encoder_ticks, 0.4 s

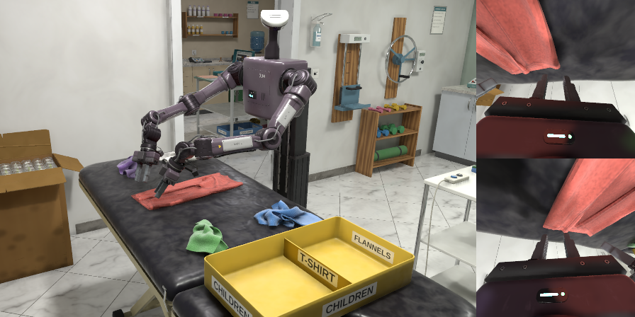R joints 55 22 -54 56 -51 -24 67, 701 -102 911, 45 32 -84, -47 88 8, 31. L joints 43 6 -21 53 -42 -50 36, 716 78 911, 47 -27 -84, 43 90 -5, 31. Torso joints 812. Base. Camera 1451 1520 1576, -59 -75 -31, -79 62 2
2679,2298,1429,2684,1470,1773,2805,31,2540,2121,1805,2651,1567,1482,2453,31,812,0,0,2048

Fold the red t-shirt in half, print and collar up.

2701,2270,1417,2621,1493,1782,2771,31,2560,2116,1810,2610,1549,1513,2422,31,812,0,0,2048
